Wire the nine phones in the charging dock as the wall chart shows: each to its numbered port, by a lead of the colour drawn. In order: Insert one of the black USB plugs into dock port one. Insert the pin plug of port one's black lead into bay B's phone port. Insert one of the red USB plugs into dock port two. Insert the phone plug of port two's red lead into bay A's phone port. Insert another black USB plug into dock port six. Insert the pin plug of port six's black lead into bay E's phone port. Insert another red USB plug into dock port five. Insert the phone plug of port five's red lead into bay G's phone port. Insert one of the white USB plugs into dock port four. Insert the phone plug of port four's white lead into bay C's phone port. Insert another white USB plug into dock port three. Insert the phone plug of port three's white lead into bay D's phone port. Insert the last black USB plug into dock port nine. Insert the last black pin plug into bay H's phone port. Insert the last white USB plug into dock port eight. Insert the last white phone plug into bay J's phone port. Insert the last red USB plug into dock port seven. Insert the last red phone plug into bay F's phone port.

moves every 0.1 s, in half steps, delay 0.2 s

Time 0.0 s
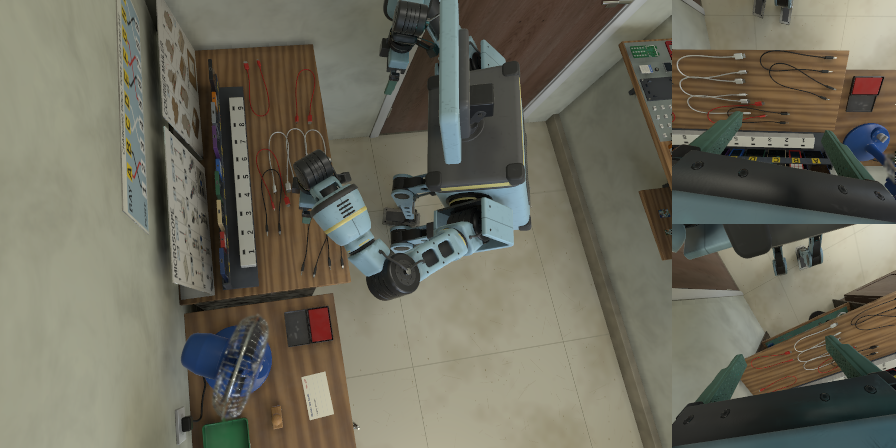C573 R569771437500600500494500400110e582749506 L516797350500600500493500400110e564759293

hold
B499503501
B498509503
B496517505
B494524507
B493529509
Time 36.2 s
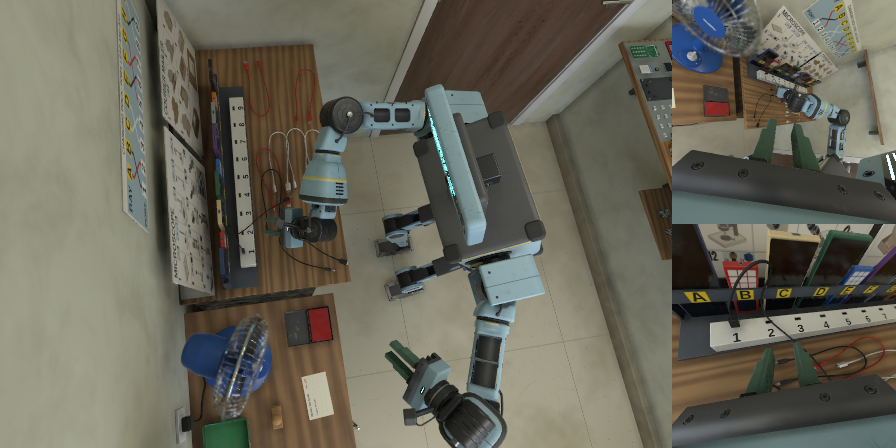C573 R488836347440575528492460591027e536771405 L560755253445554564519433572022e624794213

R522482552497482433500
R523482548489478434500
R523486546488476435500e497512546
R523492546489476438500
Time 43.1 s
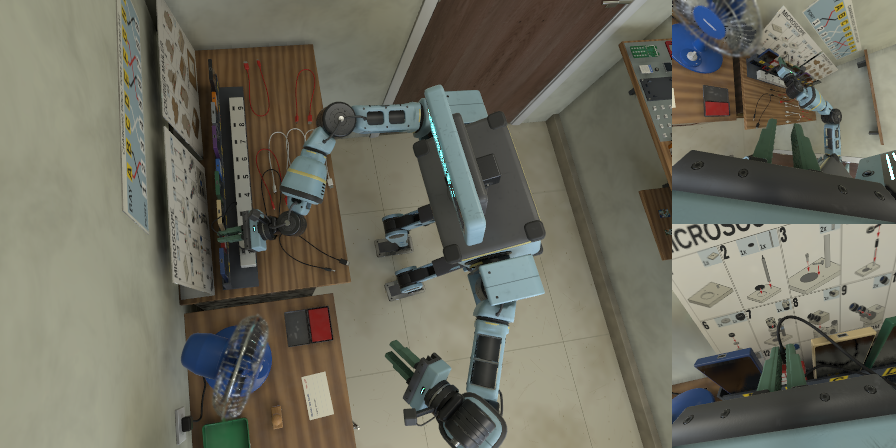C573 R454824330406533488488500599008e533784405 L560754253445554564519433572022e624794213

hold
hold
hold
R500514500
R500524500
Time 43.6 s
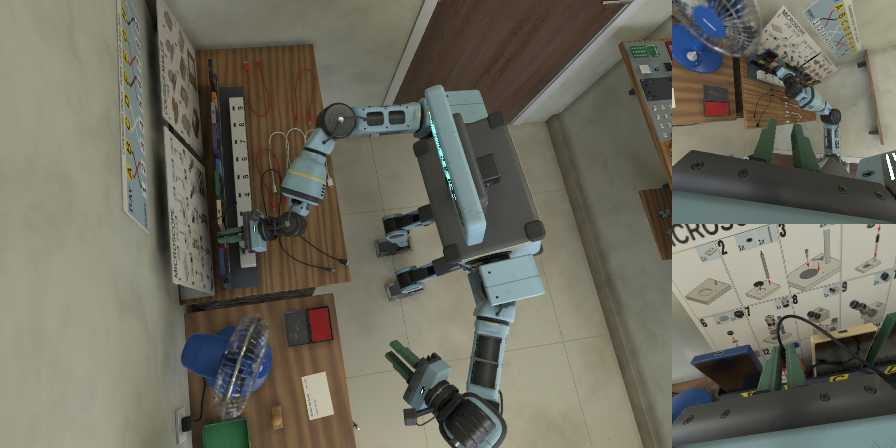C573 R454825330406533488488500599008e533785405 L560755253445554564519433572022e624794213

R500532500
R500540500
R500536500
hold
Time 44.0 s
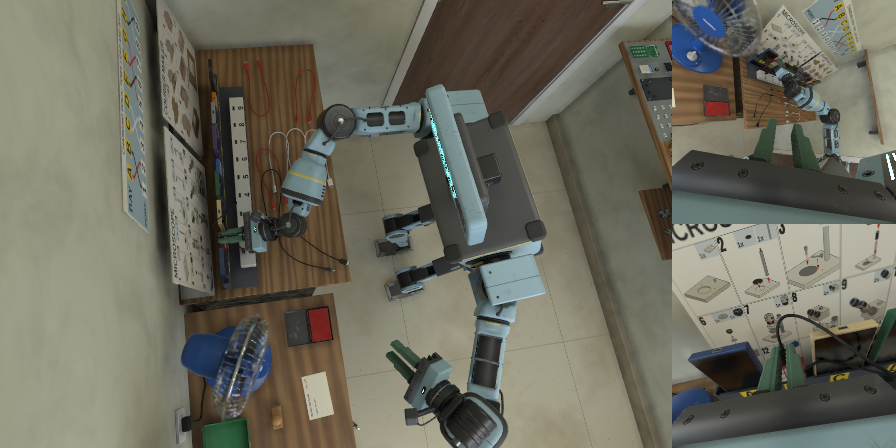C573 R454826330406531488488500599008e533786405 L561754253445554564519433572022e624794213

R500524500
R500516500
R500510500
R500506500
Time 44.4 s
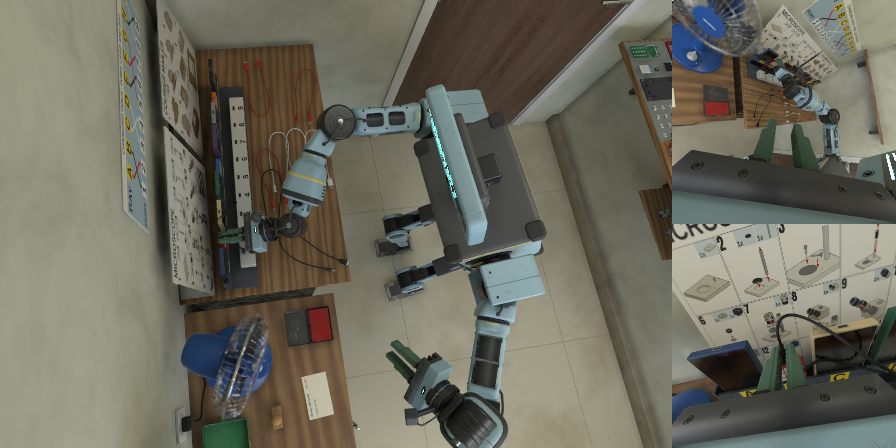C573 R454826330406532488488500599008e533786405 L560755253445554564519433572022e624794213

hold
hold
R500500500500500500500
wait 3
R500500500500500500520
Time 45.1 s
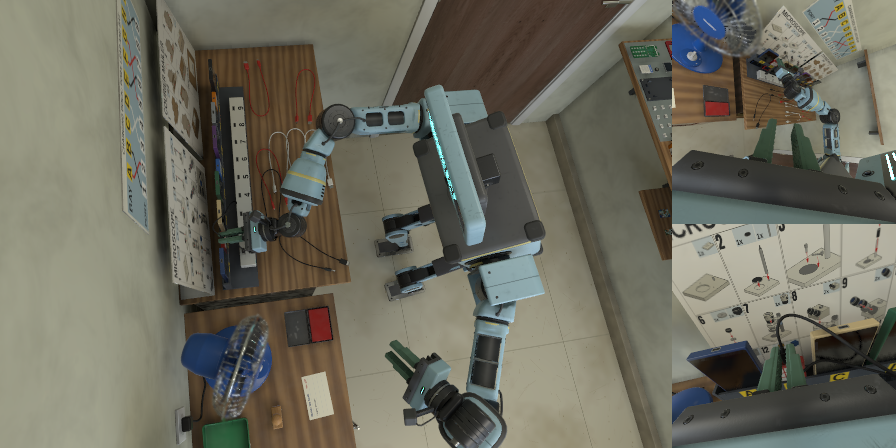C573 R454826330406533488488500599008e533786405 L560755253445554564519433572022e624794213

hold
hold
hold
hold
hold
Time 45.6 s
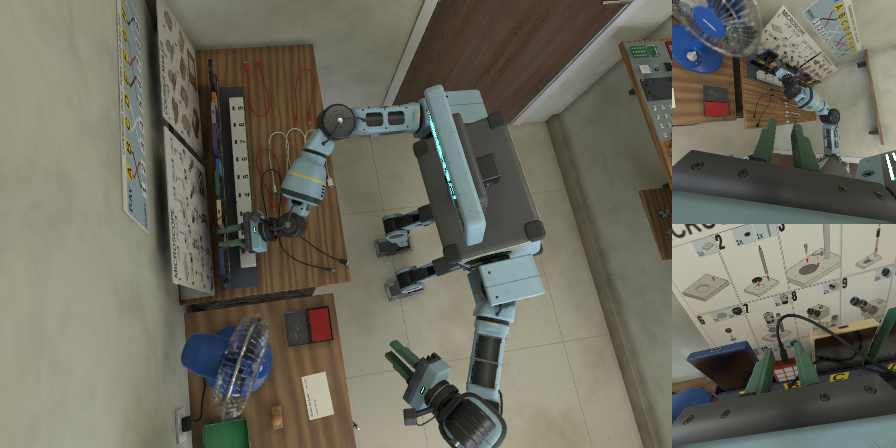C573 R454826330406533488488500599028e533786405 L560754253445554564519433572022e624794213

R508498502
R531492505501500498500
R556482509
R579472512
R594468515
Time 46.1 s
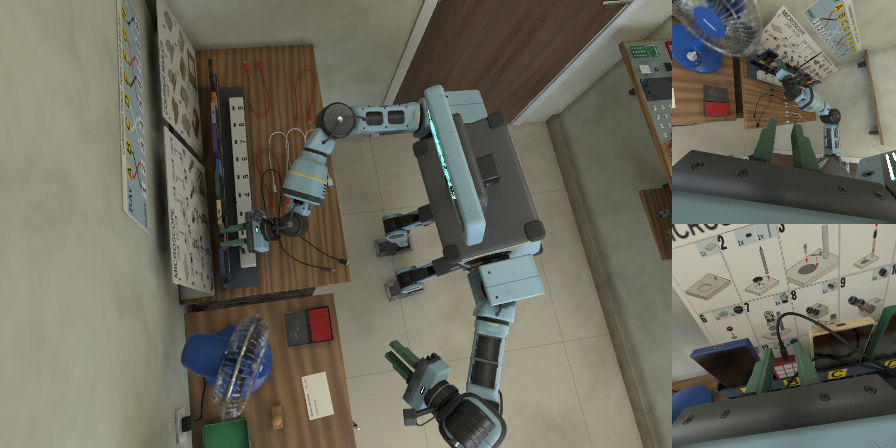C573 R459825331406533488488500599028e533784408 L560755253445554564519433572022e624794213

R601468519498504495500e505460525
R596476527494512486500
R582492542487522468500
R562512555481534454500
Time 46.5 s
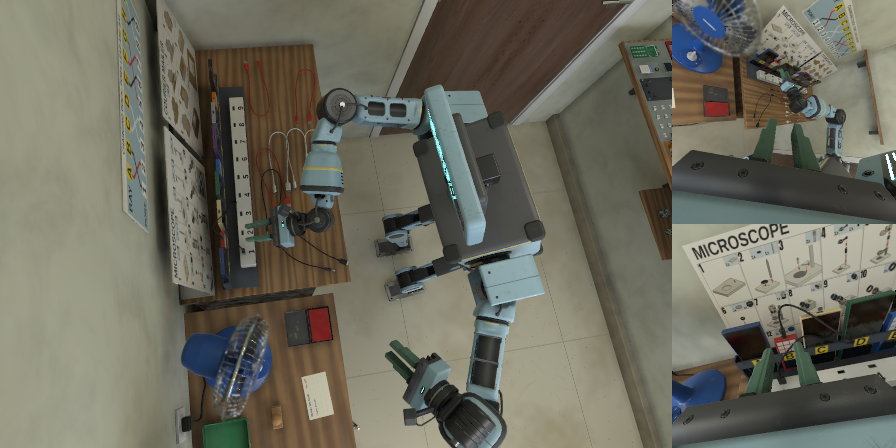C573 R479818334407536489489502599028e534776414 L560754253445554564519433572022e624794213

R536528557478540446500
R521536556477540445500
R516538556473542443500
R517536554470544444500
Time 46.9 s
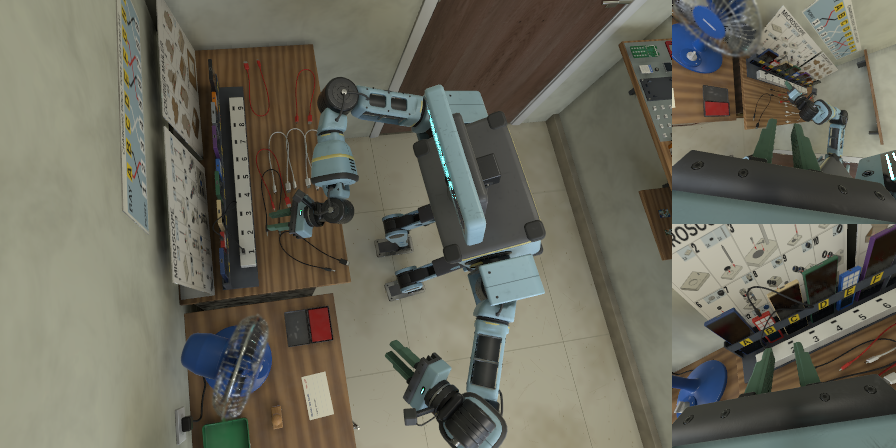C573 R491821345423564503516516597028e533778421 L560755253445554564519433572022e624794213

R519534550471542447500e500524543
R518532548470542449500
R519530546468544449500
R519530546467544451500
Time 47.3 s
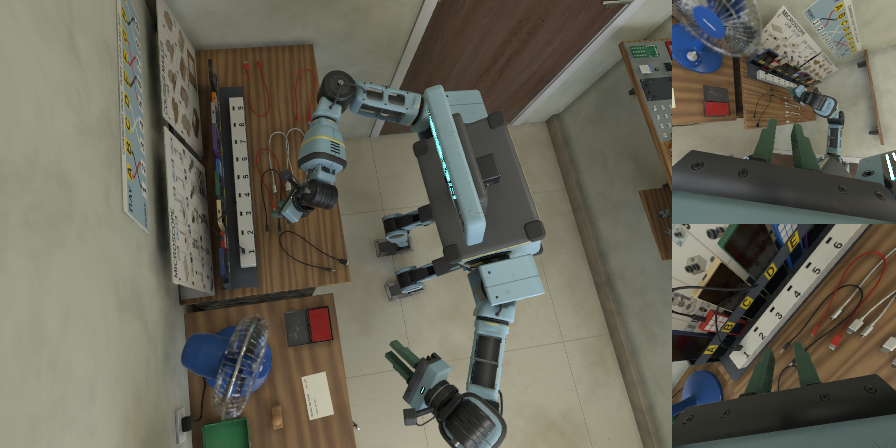C573 R495829356455589505552522582028e533784430 L560754253445554564519433572022e624794213

R518528543466542453500
R516526540466542453500
R516526540464544452500
R515534532469538459500
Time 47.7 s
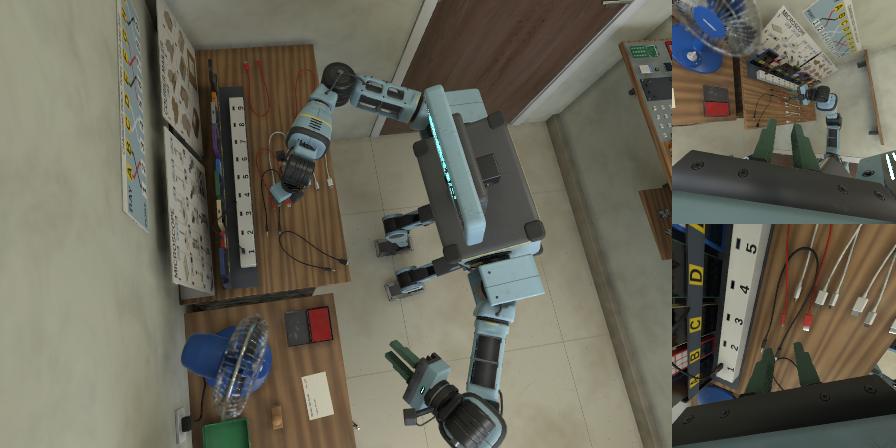C573 R499835365489599489582516555028e536793443 L560755253445554564519433572022e624794213

R510554519479526471500e519536541
R508568506487516482500
R504564500
R502546496498502499500
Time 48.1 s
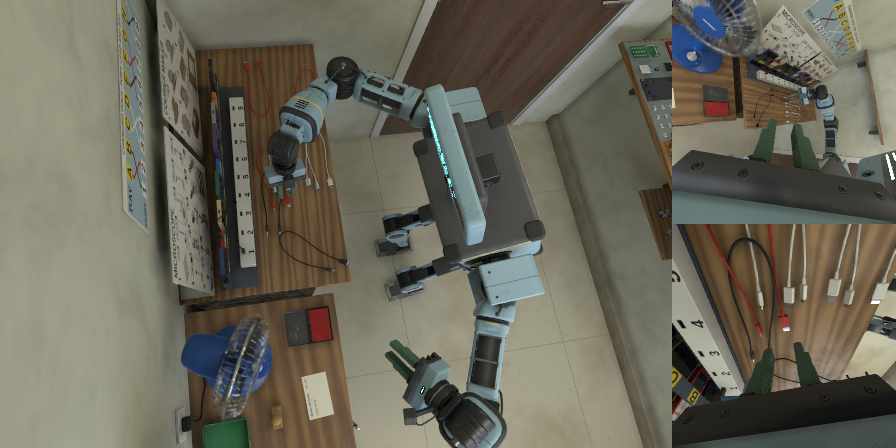C573 R502844371509595469595501531028e540802452 L560754253445554564519433572022e624794213

R501522498
hold
R500500500
hold
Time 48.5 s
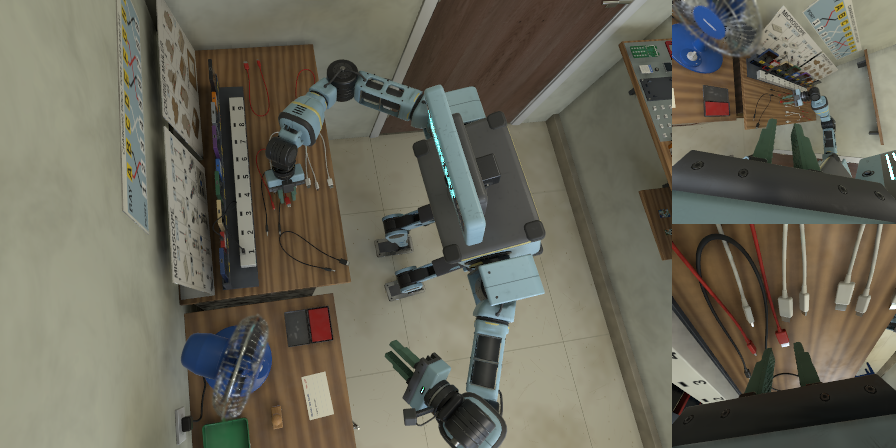C573 R502852370510594467596500529028e540805452 L560755253445554564519433572022e624794213

R500502500504498502494
R499506502512498504500
R500508504517496507500
R499510506519496507500
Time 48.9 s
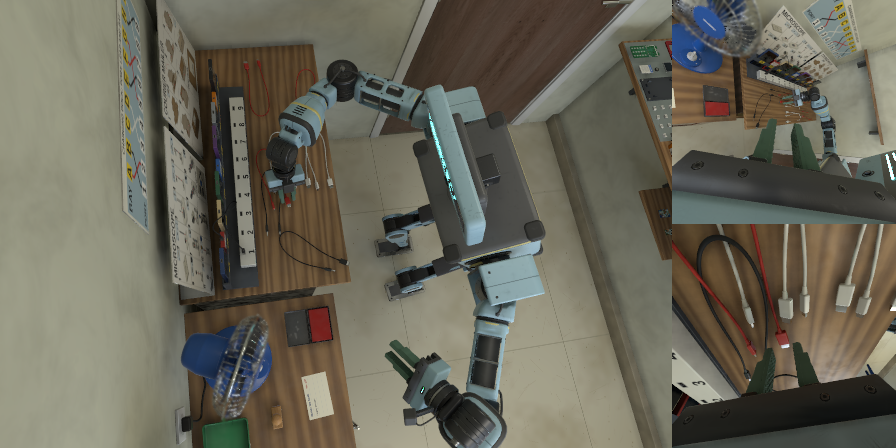C573 R502853371509595471595500530022e540804451 L560754253445554564519433572022e624794213

R499512506519496507500
R499514506520496506500
R500516504515496506500
R501520503510498503500
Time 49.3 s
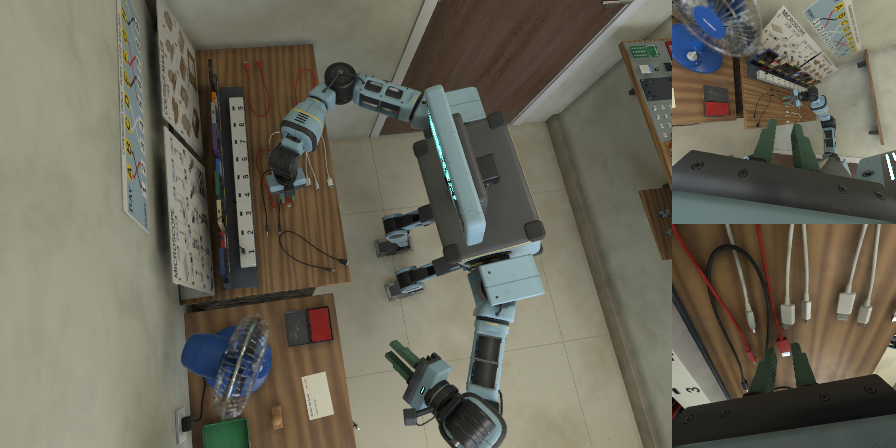C573 R502856372505599485594500533022e538803447 L560755253445554564519433572022e624794213

R501520503
R500516500
R500512500
R500512500
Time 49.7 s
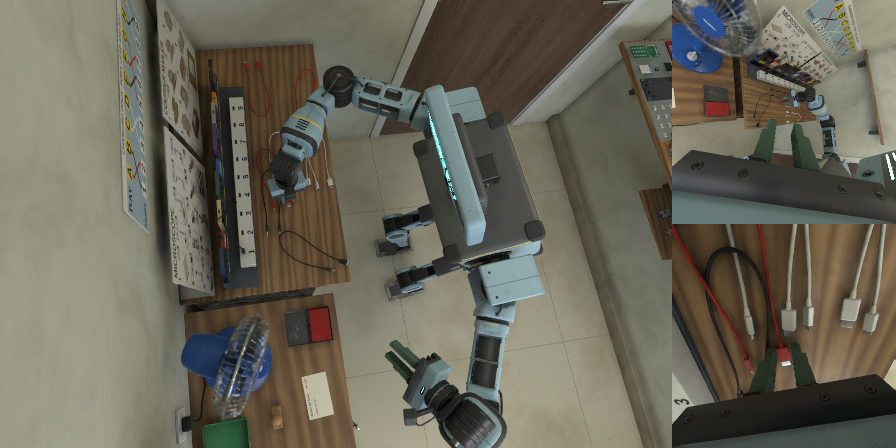C573 R502859372504599489594500534021e538804446 L560754253445554564519433572022e624794213

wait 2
R500504500
R500500500
R501500498
hold
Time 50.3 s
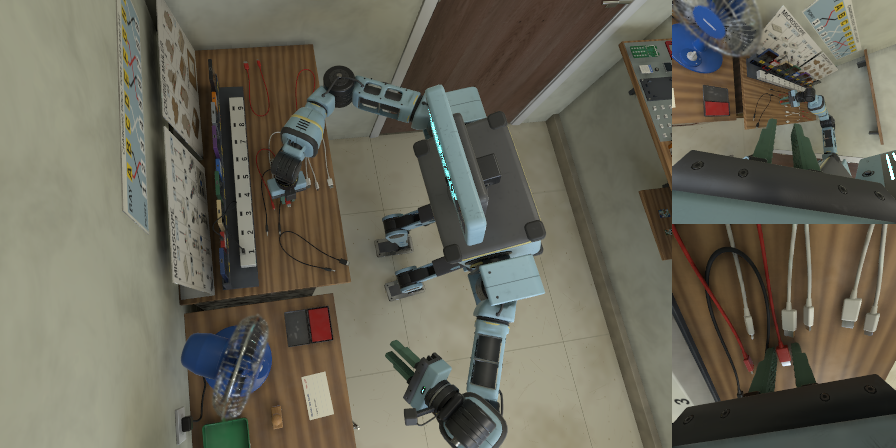C573 R502859372504599489594500534021e538804446 L560755253445554564519433572022e624794213

R500500500
hold
R500500500500500500478
hold
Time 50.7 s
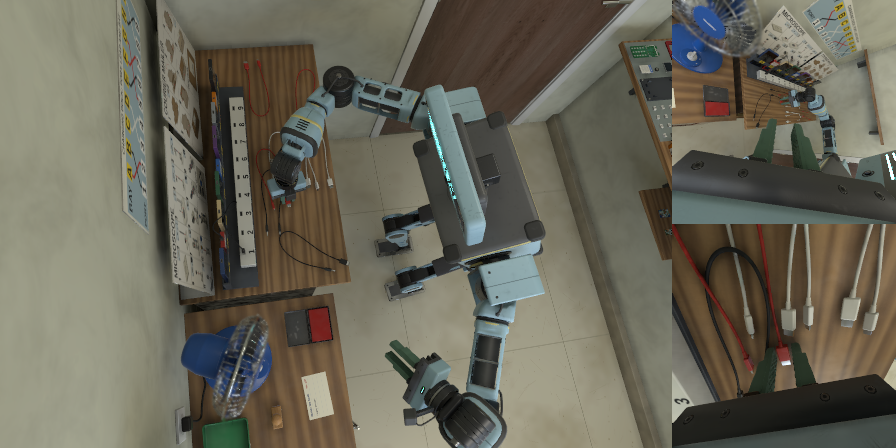C573 R502858372504599489594500534022e538804446 L560755253445554564519433572022e624794213

hold
hold
hold
hold
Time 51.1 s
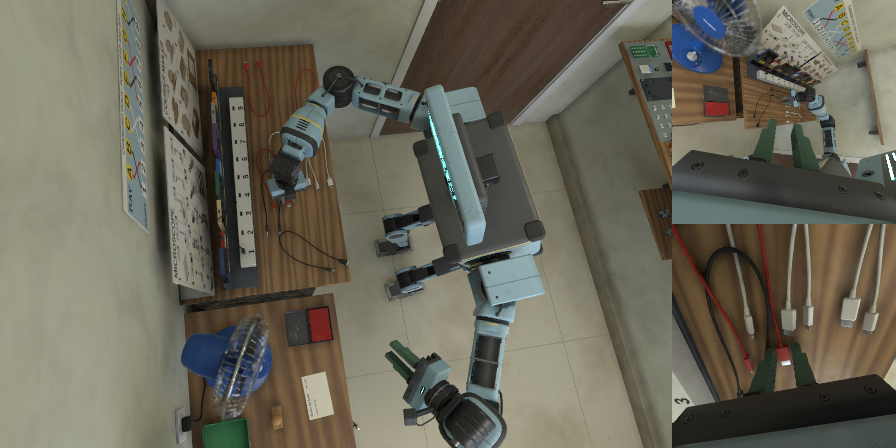C573 R502858372504599489594500534021e538804446 L560755253445554564519433572022e624794213

hold
hold
hold
hold
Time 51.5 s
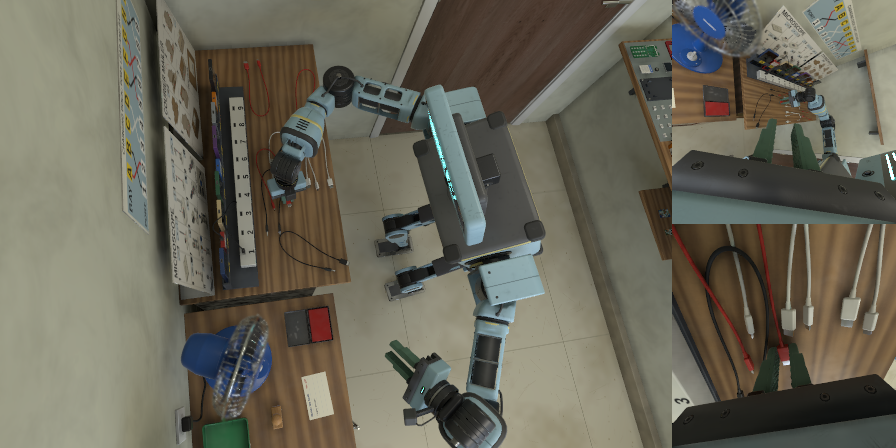C573 R502858372504599489594500534015e538804446 L560755253445554564519433572022e624794213

hold
hold
hold
R501474498
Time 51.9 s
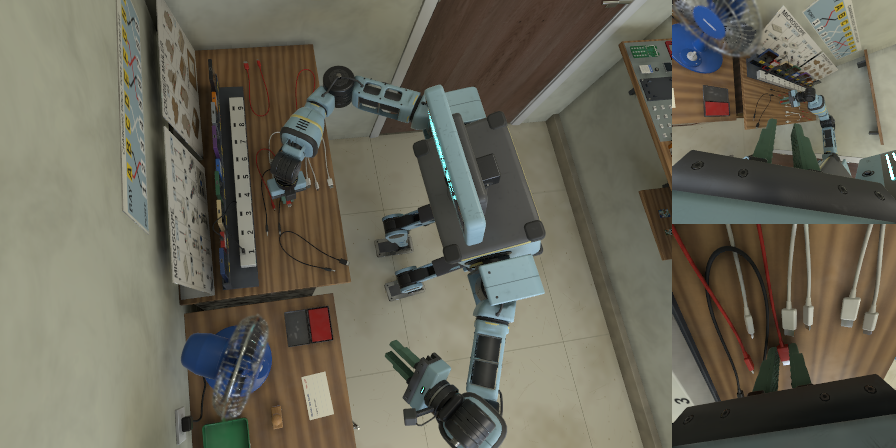C573 R502858372504599489594500534015e538804446 L560755253445554564519433572022e624794213

R503444495e497468501
R502412492e494454495
R503392490498502504500e496448495
R503376486499504515500e500440500
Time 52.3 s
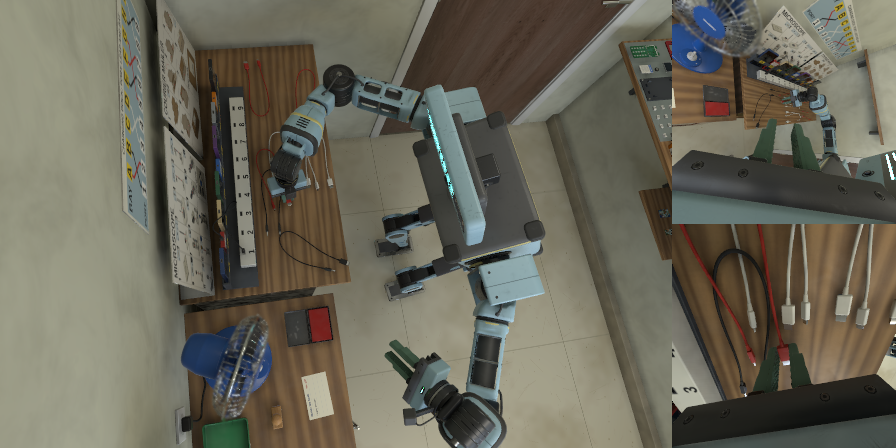C573 R502851372504599489594500534015e537798445 L560755253445554564519433572022e623794213

R503368486499508529500
R502374483498512546500
R501380480497518562500
R501386480497520571500e510434498
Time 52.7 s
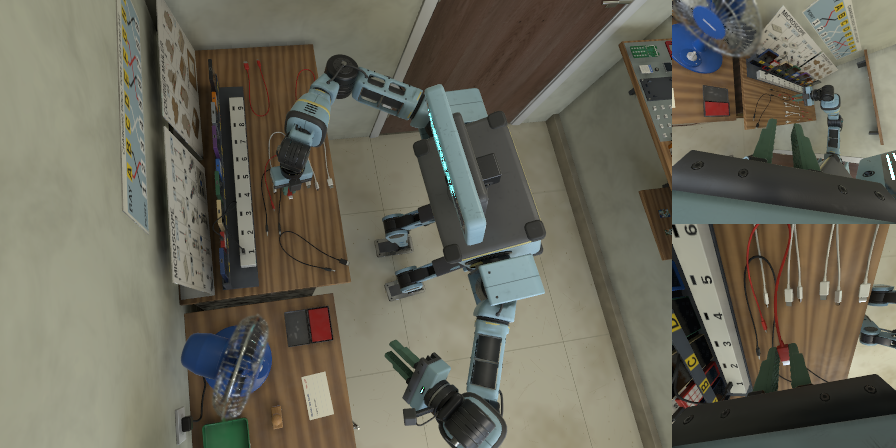C573 R503824369488599488594515529015e537785446 L560755253445554564519433572022e624794213

R501388480495518570500e509438491
R504386479491516570500e510442489
R505382478484512570500
R507386479476504569500
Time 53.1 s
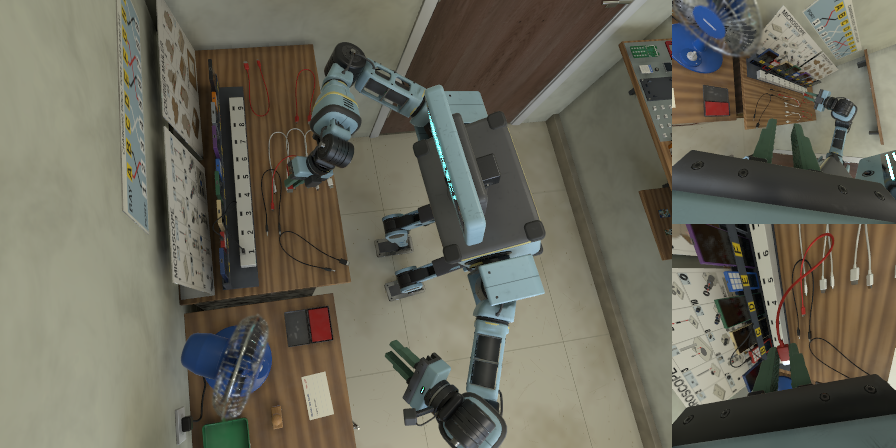C573 R503799365440579491578561516015e539772444 L560755253445554564519433572022e624794213

R509388478468498567500
R510388476464494565500
R512388477463492562500e507488508
R513398480466492557500e506488505
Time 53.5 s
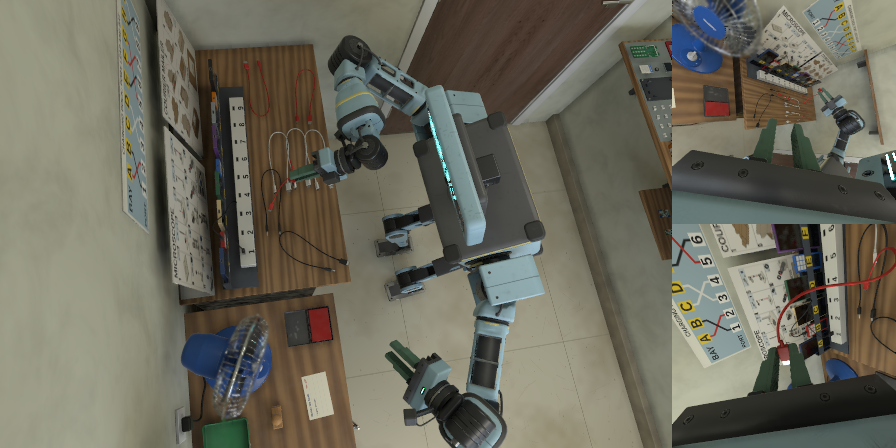C573 R505774360409537482538593499015e541767444 L560754253445554564519433572022e623794213

R514410482472492551500
R511432488478494538500
R506454492483496527500
R504476497492498516500
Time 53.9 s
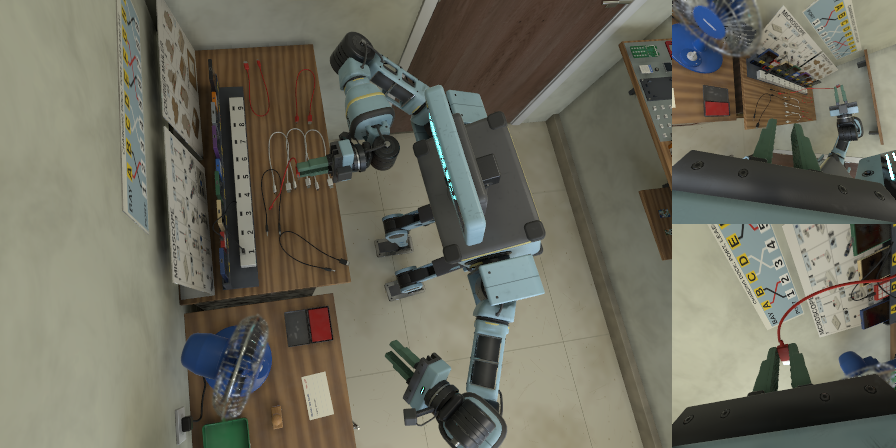C573 R508753356404494473500598478015e542765445 L560755253445554564519433572022e623794213

hold
R500500500
hold
hold
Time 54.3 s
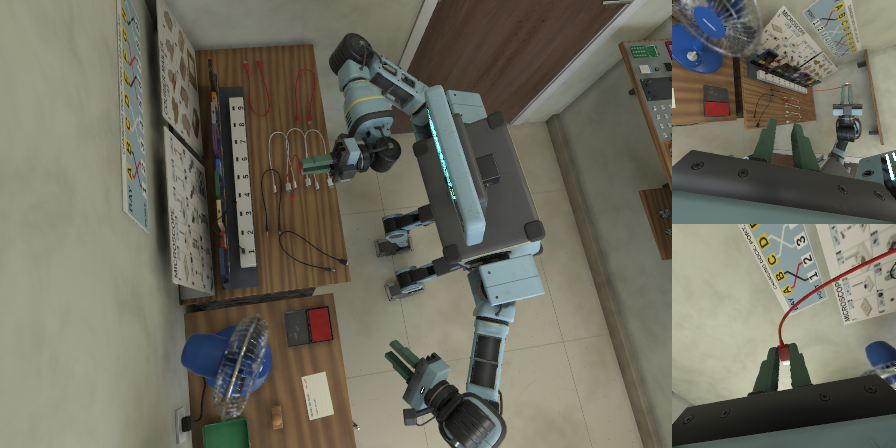C573 R509749355405483473490596473015e542766444 L560755253445554564519433572022e623794213

hold
hold
hold
hold
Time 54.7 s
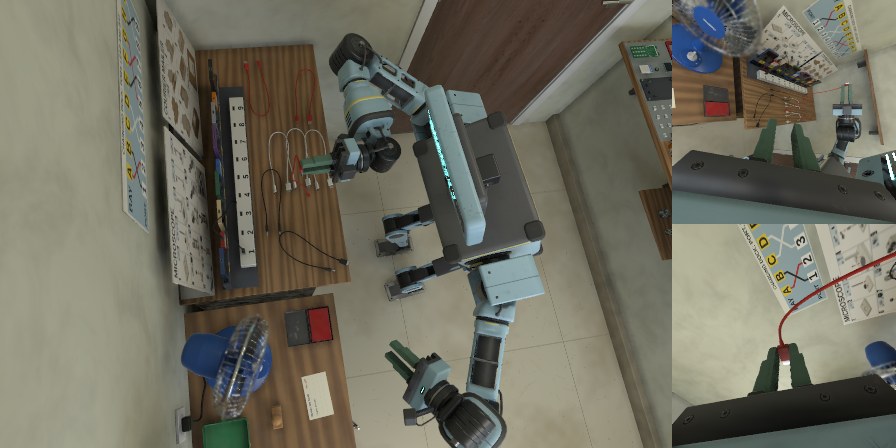C573 R509749355405483473491596473015e541766444 L560755253445554564519433572022e623794213

hold
hold
hold
hold
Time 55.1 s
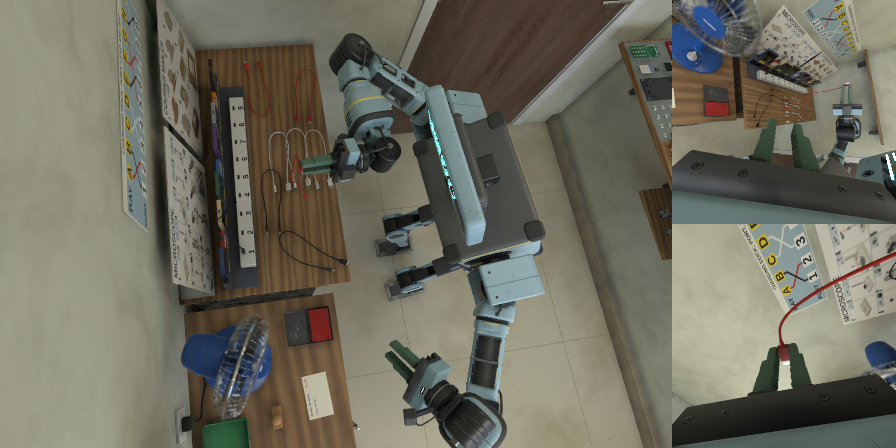C573 R509749355405483473491596473015e541766444 L560755253445554564519433572022e623794213

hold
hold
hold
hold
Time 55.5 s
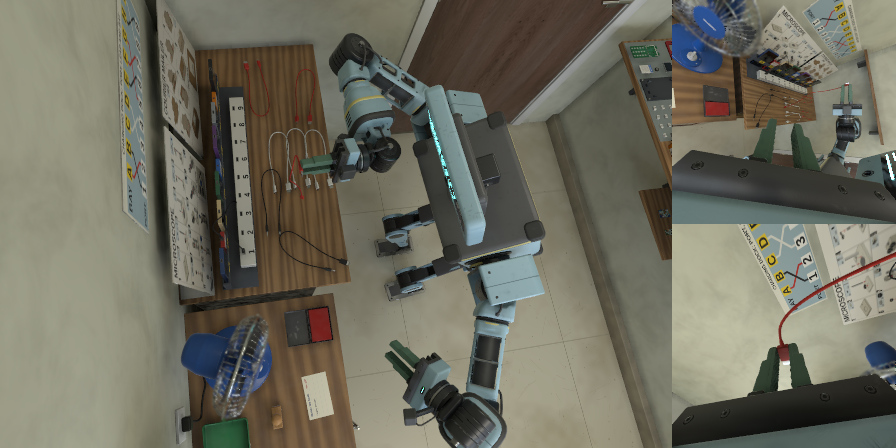C573 R509749355405483473491596473015e541766444 L560755253445554564519433572022e623794213

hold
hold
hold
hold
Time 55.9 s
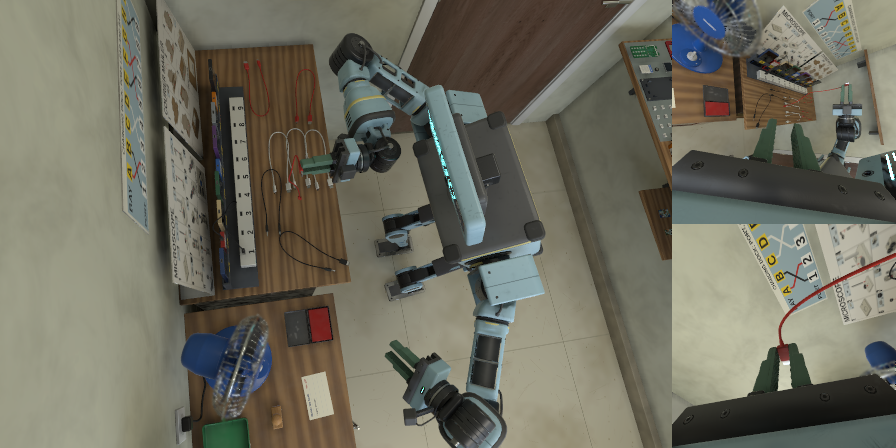C573 R509749355405483473491596473015e541766444 L560755253445554564519433572022e623794213

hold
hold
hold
R494526499512502499500
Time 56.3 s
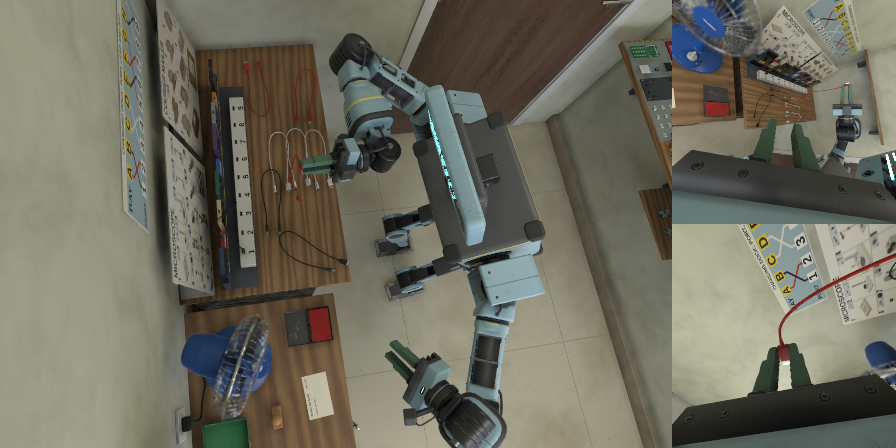C573 R509749355405483473491596473015e541766444 L560755253445554564519433572022e623794213

R488552496525506499500
R482574495533508501500e495508493
R481586493540508501500e494508490
R480594492549508501500e493508487
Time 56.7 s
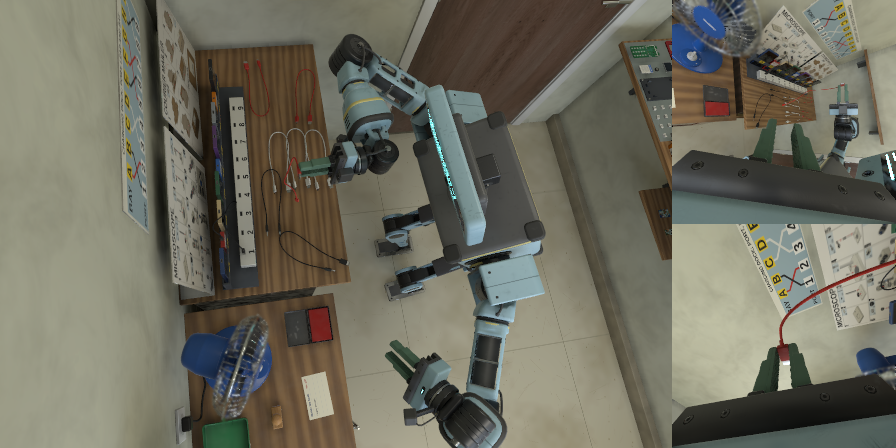C573 R507756355405486474490598485015e541767444 L560755253445554564519433572022e624794213

R476598490554510501500e490506479
R471594487557510503500
R468594483564508502500
R466592482569506502500
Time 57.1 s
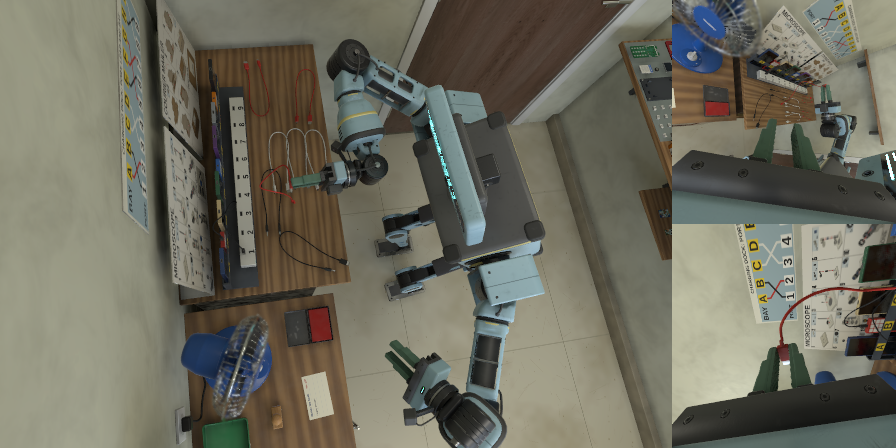C573 R502777353403495477490597522015e539769439 L560754253445554564519433572022e623794213

R466590482569504502500e494492456
R466590482569502502500e495488453
R466588482571500503500
R469586482571498503500
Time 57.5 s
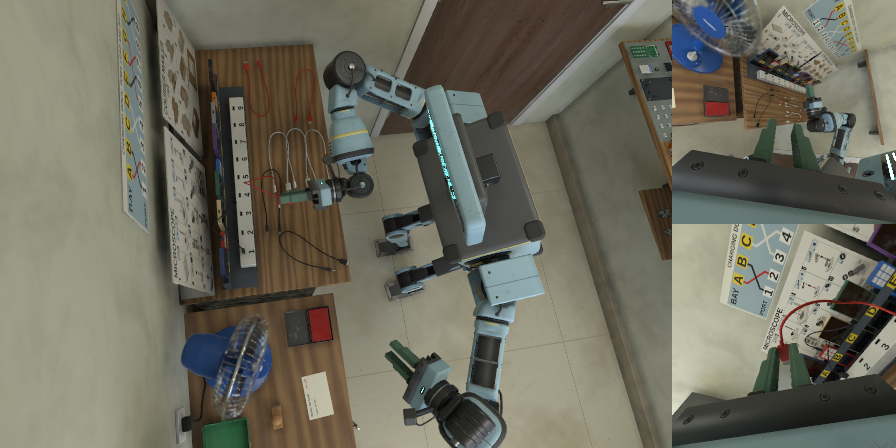C573 R494796349402505481491574567015e537768430 L560754253445554564519433572022e624794213

R469586482571498503500
R464588482569498502500
R458586481565496500500
R446578483547496500500e490544463
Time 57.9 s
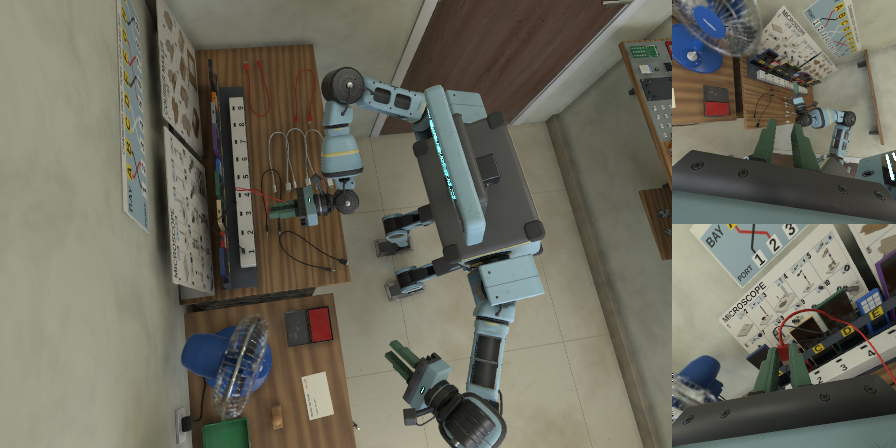C573 R487815345402512485489530595015e535769418 L560755253445554564519433572022e623794213

R437566487527498500500e483574489
R437560492e488570498
R446552495e492556494
R467546494e495550493
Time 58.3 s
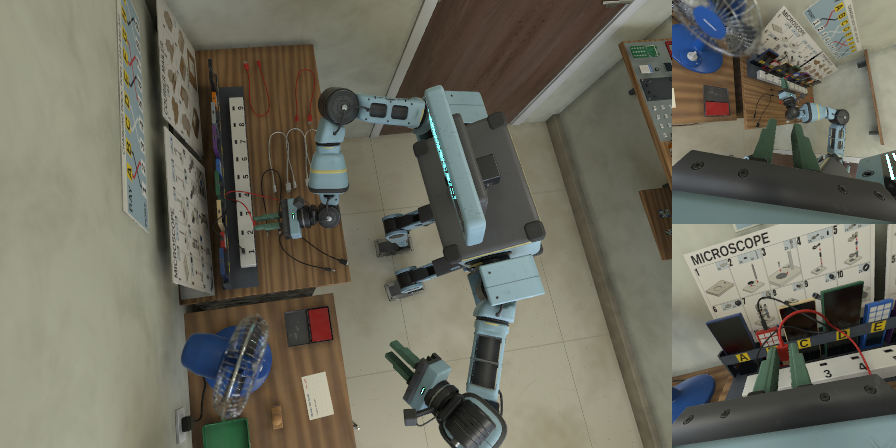C573 R475831342402517488488499599015e533781413 L560755253445554564519433572022e623794213

R484538496e496548503
R494522499e498530504
R497508501500500500500e499514506
Re499506502
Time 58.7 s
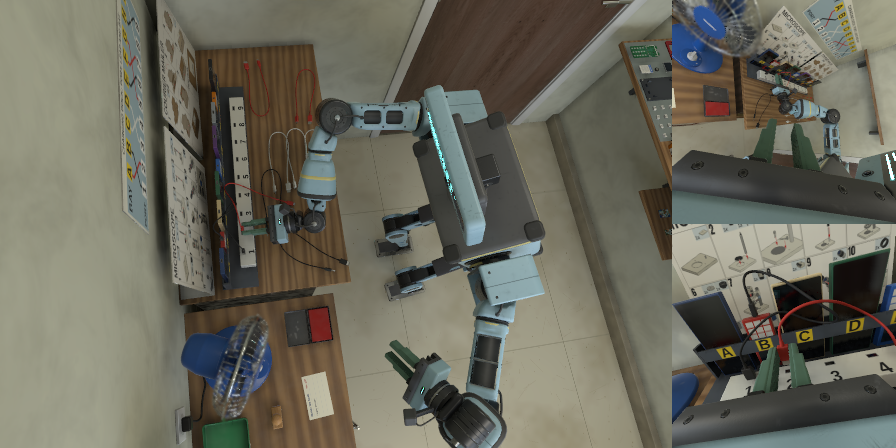C573 R468840341402517488488500599015e532790412 L560754253445554564519433572022e624794213

hold
hold
hold
hold
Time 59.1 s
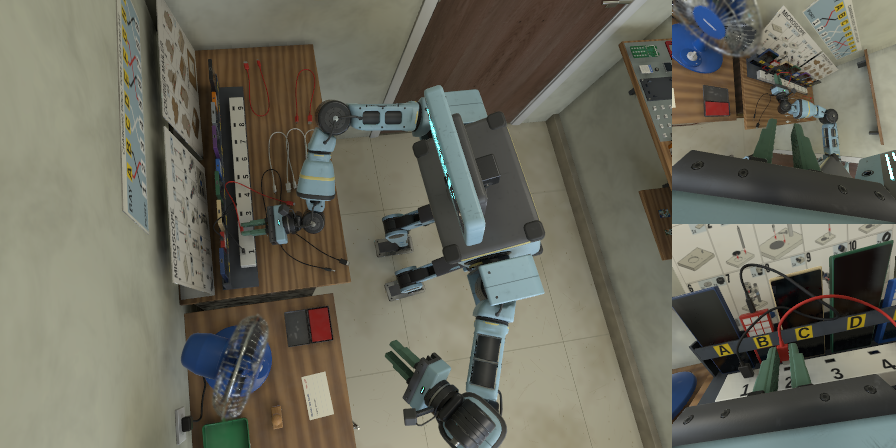C573 R468841341402517488488500599015e532791413 L560755253445554564519433572022e623794213

hold
R500506500499500502500
R500512500
R500514500499500502500
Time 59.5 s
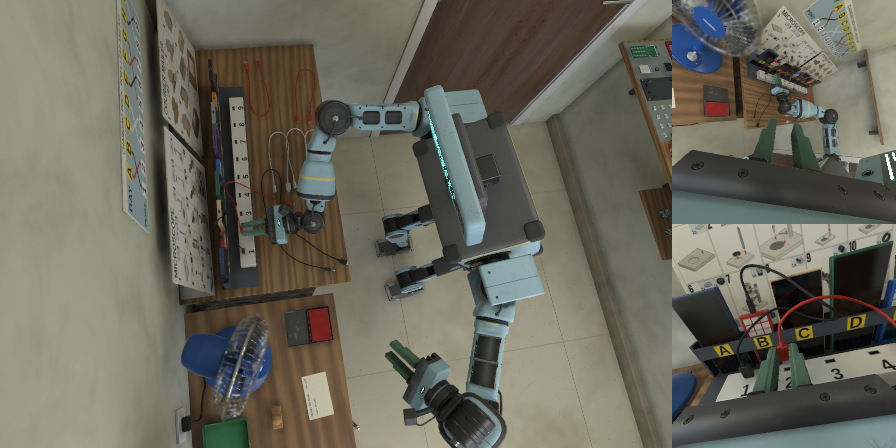C573 R468841341402517488488500599015e532791412 L560755253445554564519433572022e623794213

R499510502
R499510502
R500510500
R500510500
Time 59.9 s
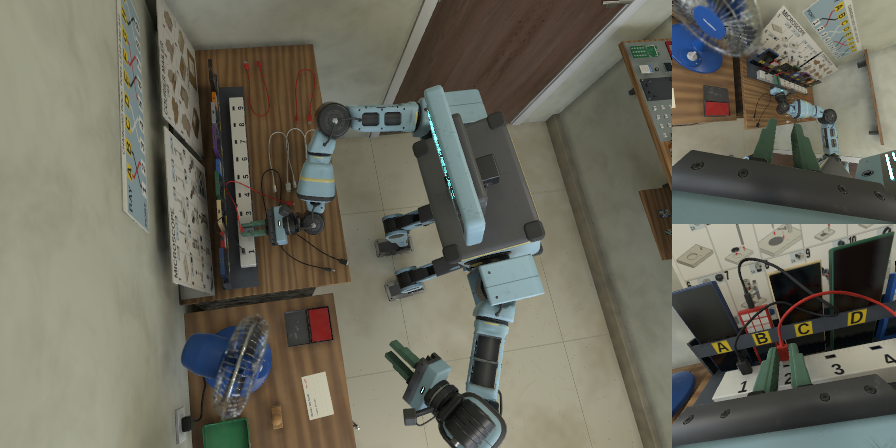C573 R468843341402515488488500599015e532793412 L560755253445554564519433572022e623794213

R502512501
R502512501
hold
hold
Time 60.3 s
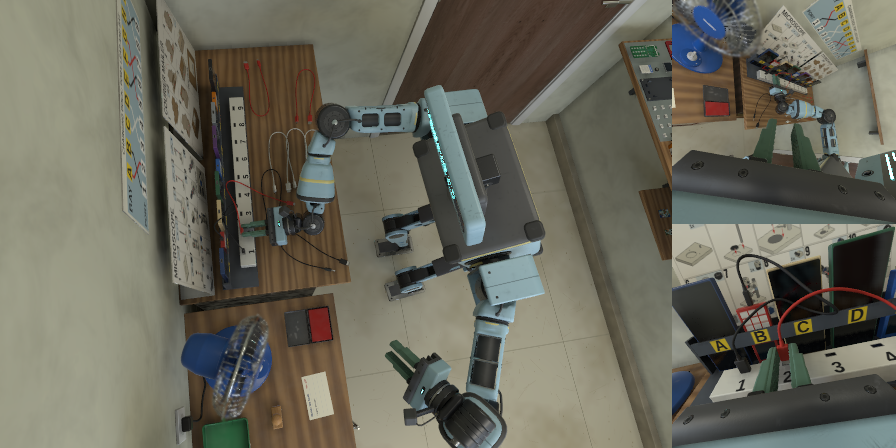C573 R468844341402514488488500599015e532794412 L560754253445554564519433572022e623794213

R502516501
R502522501
R502528501
R501532503
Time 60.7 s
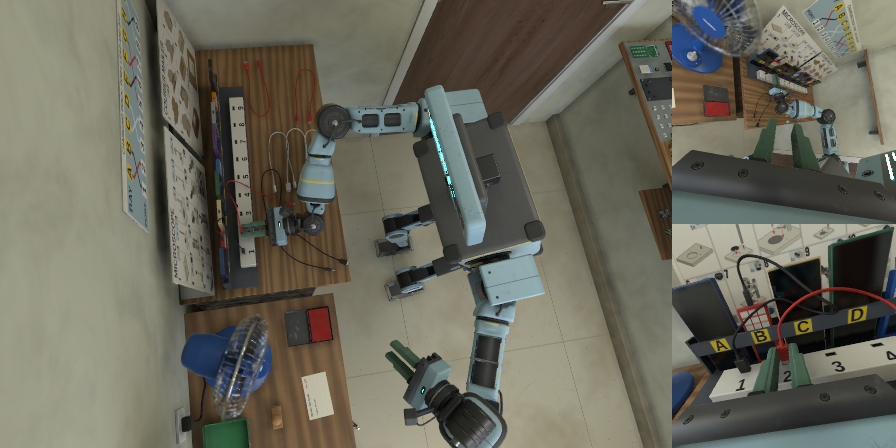C573 R468844341402513488488500599015e532795411 L560754253445554564519433572022e623794213

R501534503
R501532503
R501528503
R501522503
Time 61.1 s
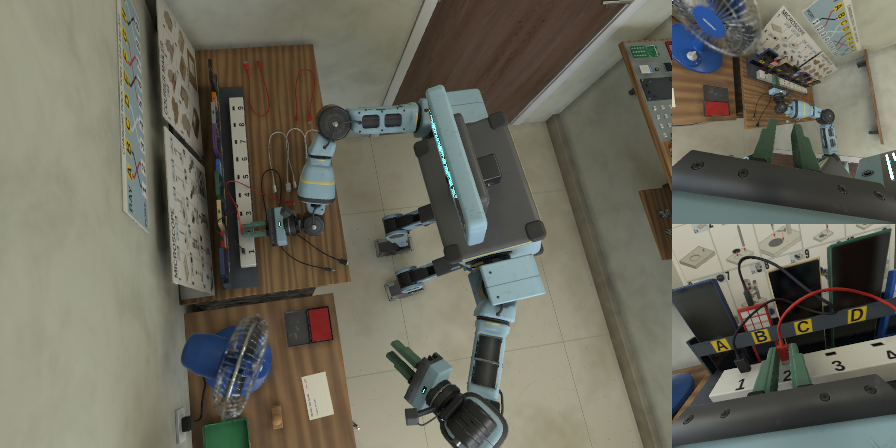C573 R468844341401511488488501599015e532796411 L561754253445554564519433572022e623794213

R501518503
R502514501
hold
hold
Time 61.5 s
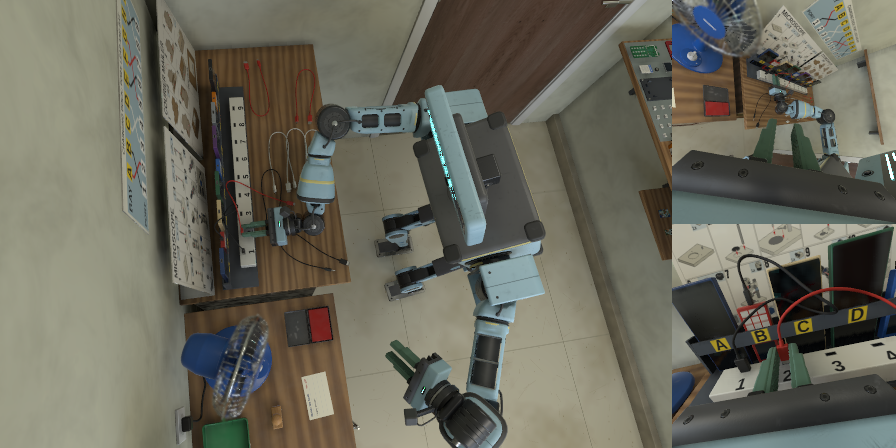C573 R468845341402513487487500599015e532795412 L560755253445554564519433572022e623794213

R501518503
R501522503
R501526503503492495500
R501530503503486495500
R501524503
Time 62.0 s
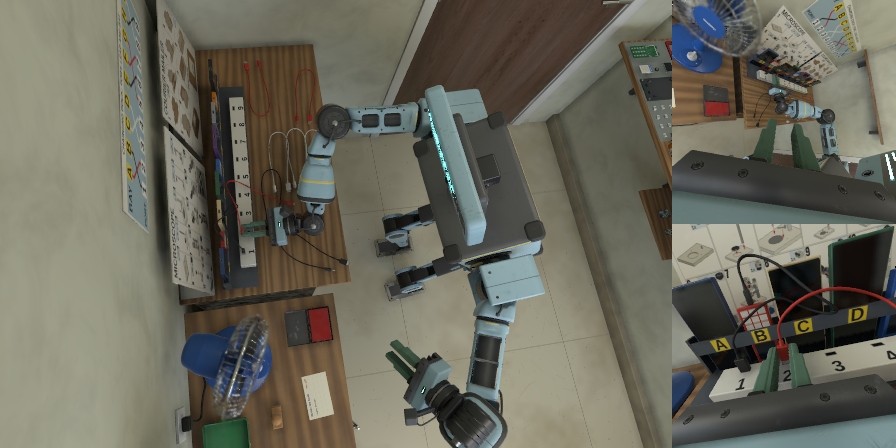C573 R468845341402513487487500599015e532796412 L561754253445554564519433572022e623794213

R501520503501500494500
R500518500501514494500e502526488
R500518500501526494500
R502520501503520495500
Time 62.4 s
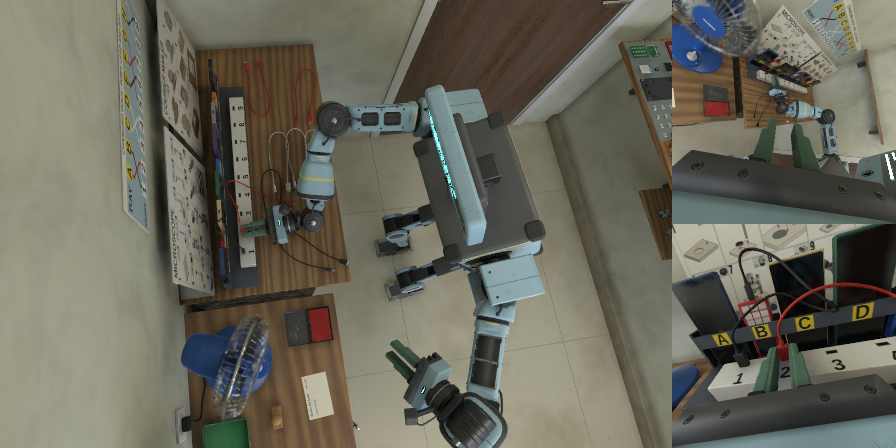C573 R468846341402513483483500598015e532797413 L561754253445554564519433572022e623794213

hold
R500520500501494494500
R501522503501486494500
R501518503
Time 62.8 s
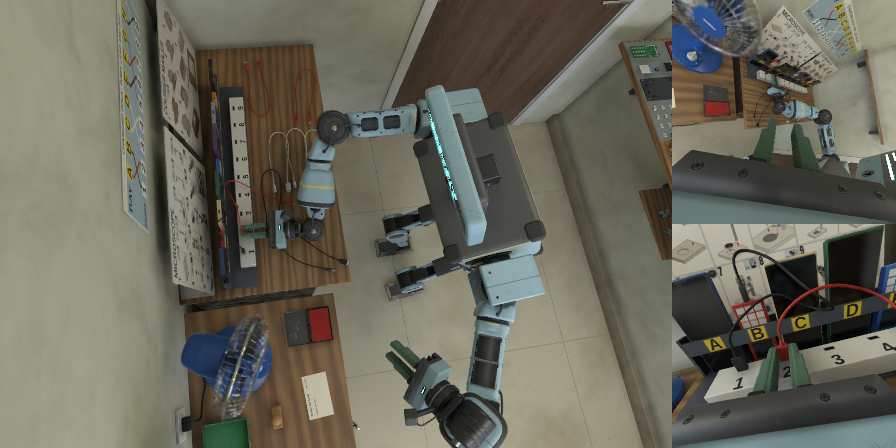C573 R468846341401512494494500600015e532799410 L560754253445554564519433572022e623794213

R501512503502496492500
R502506501
R502502501
hold
